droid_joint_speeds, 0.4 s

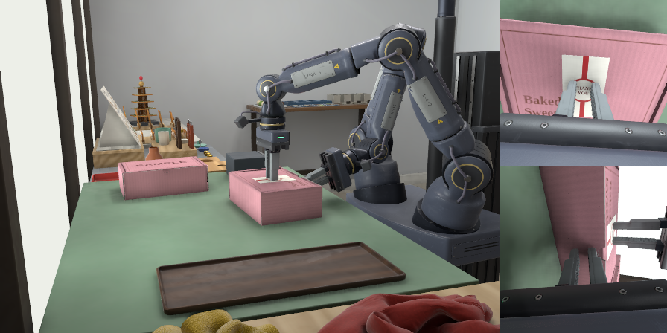R joints -90 47 -36 145 -119 50 87, 375 -38 54, 94 -1 -34, 34 -1 94, 12. L joints -40 43 -8 76 -12 73 38, 474 -37 91, 1 0 -100, -1 -100 0, 20. Torso joints 351. Base. Camera 952 1089 377, -34 -92 -21, -94 35 -2

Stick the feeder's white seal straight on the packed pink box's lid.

[0.00, 0.00, 0.00, 0.00, 0.00, 0.00, 0.00, 0.89, -0.11, -0.17, 0.01, 0.32, -0.01, -0.12, 0.13, 0.82, 0.000, 0.000, 0.000, 0.000]
